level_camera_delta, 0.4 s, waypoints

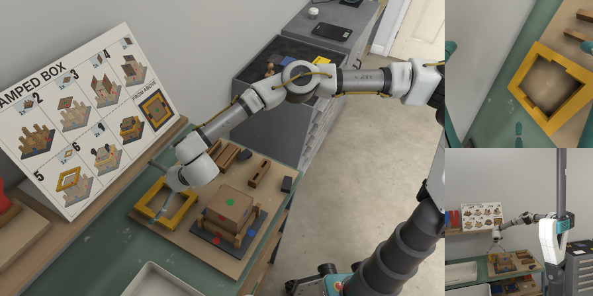R -216 920 673, -57 74 34, 64 67 -38, 175, tips 0 -124 183, 106 61 183, -106 61 183. Base. Camera 1027, 1 73 68, 100 -1 0

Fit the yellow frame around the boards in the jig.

R500523500t500517509i484491509m516491509 B500500500
